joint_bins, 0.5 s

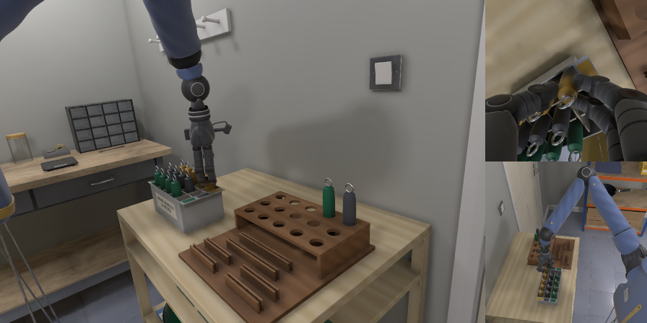R joints -38 127 23 126 -53 10 -73, 605 -405 141, 5 5 -100, -73 -68 -8, 15, tips 0 -20 176, 15 18 177, -15 18 178. Torso joints 708. Base. Camera 67 -1084 432, 68 67 -28, 68 -73 -10

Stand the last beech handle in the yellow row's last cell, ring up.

126 128 128 127 130 126 128 39 128 113 133 128 139 131 128 141 132 128 128 128 128
